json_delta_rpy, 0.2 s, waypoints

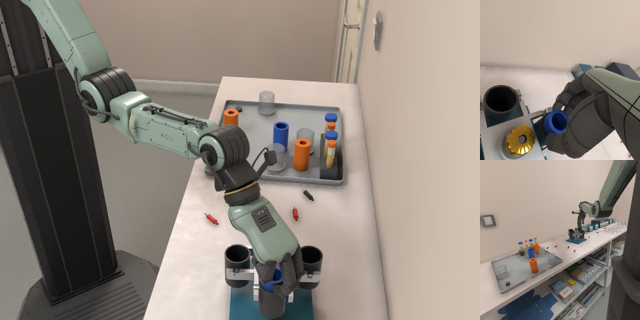R 793 183 139, 0 1 -100, 100 6 0, 38, tips 18 25 148, 31 83 149, 8 82 149, -13 52 68. Base. Camera 1317 -233 883, -68 44 -58, 54 84 0

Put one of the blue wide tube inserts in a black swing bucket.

{"arm": {"position": {"x": -0.1, "y": 0.1, "z": 0.0}, "rotation": {"roll": -0.5, "pitch": 0.1, "yaw": 0.4}, "grip": 0.41, "thumb": {"thumb_x": 0.0, "thumb_y": -5.5, "thumb_z": -0.1}, "index": {"index_x": 0.0, "index_y": 7.0, "index_z": 0.0}, "middle": {"middle_x": 0.0, "middle_y": 7.0, "middle_z": 0.5}, "ring": {"ring_x": 0.0, "ring_y": -1.0, "ring_z": 3.0}}, "base": {"forward": 0.1, "left": 0.0, "turn_left": -0.1}}
